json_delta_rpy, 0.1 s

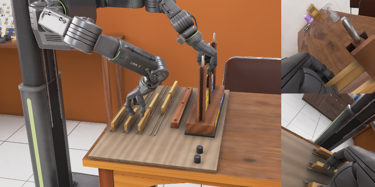R 410 -216 862, 7 0 -100, -95 31 -6, 31, tips 13 18 104, 20 61 106, 5 61 105, -8 34 55, -18 33 50. L 639 -64 991, -1 1 -100, -100 -5 1, 6, tips 13 -27 105, 21 -45 106, 5 -46 105, -8 -36 47, -18 -35 43. Base. Camera 828 -1475 1479, -28 88 -38, 96 29 -3

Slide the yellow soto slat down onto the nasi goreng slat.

{"left": {"position": {"x": -0.3, "y": 0.8, "z": -12.3}, "grip": 0.00}}
